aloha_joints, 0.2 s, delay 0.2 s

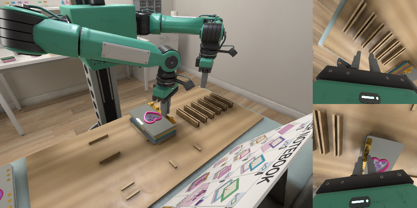R joints 101 15 -109 88 -79 75 48, 604 -9 74, 0 0 -100, 37 -93 0, 14. L joints 88 45 -84 102 89 -94 -92, 592 221 121, 1 0 -100, 51 -86 1, 24. Torso joints 551. Base. Camera 996 -348 449, -67 50 -55, 60 80 0
[1.539, 0.784, -1.472, 1.779, 1.555, -1.641, -1.612, 0.22, 1.761, 0.268, -1.898, 1.540, -1.381, 1.305, 0.840, 0.12, 0.551, 0.000, 0.000, 0.000]

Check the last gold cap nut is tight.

[1.539, 0.784, -1.472, 1.778, 1.556, -1.642, -1.612, 0.22, 1.789, 0.259, -1.936, 1.538, -1.346, 1.276, 1.539, 0.08, 0.550, 0.000, 0.000, 0.000]
